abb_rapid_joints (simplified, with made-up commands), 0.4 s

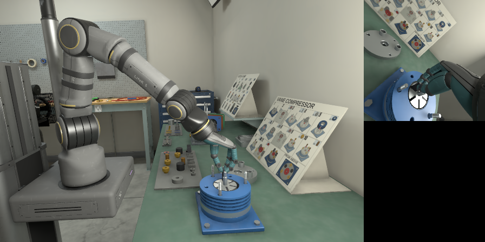R joints 49 10 34 123 26 13 -41, 482 -79 116, 2 1 -100, 100 0 2, 0, tips 13 33 104, 20 45 105, 5 45 105. Torso joints 487. Base. Camera 363 -629 368, 2 98 -20, 100 -2 -4
MoveAbsJ [49.4,9.8,34.2,123.4,25.8,12.9,-40.8], v10, fine, tool0;
g_MoveTo 0.3;
Set_thumb [12.7,32.6,104.4];
Set_index [19.7,45.5,105.4];
Set_middle [5.4,45.4,105.0];
Set_torso [487.4];
Set_base [0.0,0.0,0.0];

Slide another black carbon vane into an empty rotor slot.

MoveAbsJ [48.9,10.7,34.0,124.0,25.5,11.3,-40.9], v10, fine, tool0;
g_MoveTo 0.0;
Set_thumb [13.7,39.3,102.6];
Set_index [19.2,42.7,104.6];
Set_middle [5.1,42.4,103.5];
Set_base [0.0,0.1,0.0];
